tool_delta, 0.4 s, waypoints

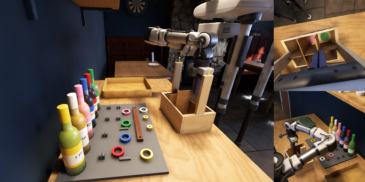R 280 255 593, -1 100 0, 21 0 -98, 3. Base. Camera 427, 1 40 92, 100 -2 0

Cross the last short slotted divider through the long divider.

R501500548500500500497 B500500500
